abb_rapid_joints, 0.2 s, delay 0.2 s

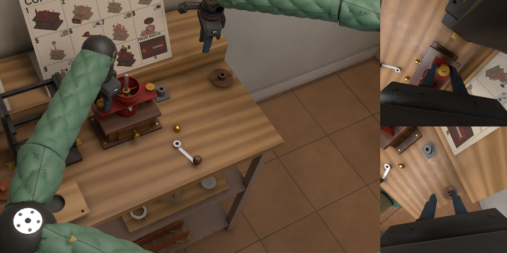R joints 119 6 -126 69 -50 74 147, 918 69 981, 0 0 -100, 98 -18 0, 36. L joints 113 57 -112 94 102 -86 153, 817 423 936, 0 -1 -100, 89 46 0, 35. Torso joints 512. Camera -17 624 2065, 49 -30 -82, -36 -93 12
T_ROB_R: MoveAbsJ [119.5,6.4,-126.4,68.8,-49.9,74.1,147.2], vmax, fine, tool0;
T_ROB_R: g_MoveTo 36.0;
T_ROB_L: MoveAbsJ [113.1,56.8,-112.1,94.5,101.9,-85.9,152.6], vmax, fine, tool0;
T_ROB_L: g_MoveTo 34.5;
Set_torso [512.2];

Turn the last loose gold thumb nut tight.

T_ROB_L: MoveAbsJ [113.1,56.8,-112.1,94.4,101.9,-85.9,152.5], vmax, fine, tool0;
T_ROB_L: g_MoveTo 17.5;
